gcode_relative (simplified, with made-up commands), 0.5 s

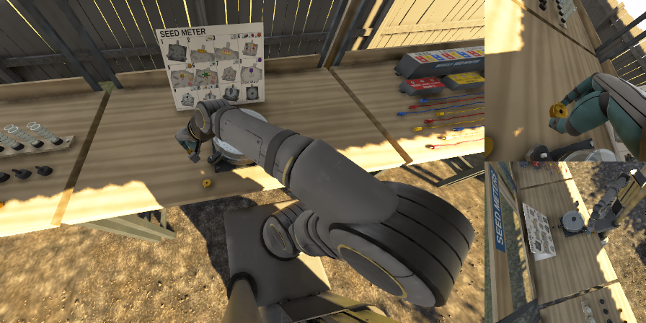R 327 251 105, 2 2 -100, 64 76 3, 12, tips 13 22 104, 13 55 105, 6 38 53. Base. Head -10 58. Camera 6 146 519, 52 -9 -85, -17 -98 0

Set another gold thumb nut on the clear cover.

G91 G1 X0.2 Y-0.7 Z0.1 A0.0 B0.0 C0.0 S0.0
M100 (base) -0.1 -53.7 0.0
